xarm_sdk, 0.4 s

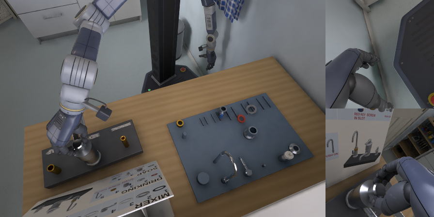R 421 -723 978, 1 -1 -100, 23 -97 1, 22, tips 16 28 124, 25 64 125, 7 66 124, -10 43 56, -22 42 51. L 82 240 435, -49 0 -87, -87 0 49, 96, tips 15 12 123, 21 -106 124, 4 -106 125, -13 -107 122, -28 -104 102. Base. Camera 720 -631 1505, -40 30 -86, 60 80 0
right.set_servo_cartesian([421.1, -722.8, 977.7, 179.3, -0.1, 13.1])
right.set_gripper_position(198)
right.move_thumb(16.5, 27.8, 124.0)
right.move_index(25.0, 64.2, 125.2)
right.move_middle(6.8, 66.1, 123.8)
right.move_ring(-10.0, 43.2, 55.9)
right.move_little(-21.8, 41.6, 50.7)
left.set_servo_cartesian([82.0, 239.8, 435.0, 150.9, 0.0, -90.0])
left.set_gripper_position(850)
left.move_thumb(15.0, 12.0, 123.1)
left.move_index(21.1, -105.7, 124.2)
left.move_middle(4.0, -106.2, 125.3)
left.move_ring(-12.6, -106.9, 121.5)
left.move_little(-28.2, -104.4, 102.2)
base.move(0.0, 0.0, 0.0)

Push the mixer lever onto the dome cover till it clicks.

right.set_servo_cartesian([420.9, -723.0, 981.4, 179.9, 0.2, 13.0])
right.set_gripper_position(66)
right.move_thumb(19.3, 60.5, 111.0)
right.move_index(21.4, 47.1, 119.2)
right.move_middle(5.8, 49.6, 116.8)
right.move_ring(-10.3, 42.6, 56.2)
right.move_little(-21.4, 41.7, 50.6)
left.set_servo_cartesian([82.2, 239.3, 435.6, 150.8, 0.0, -90.0])
base.move(-0.1, 0.0, 0.0)
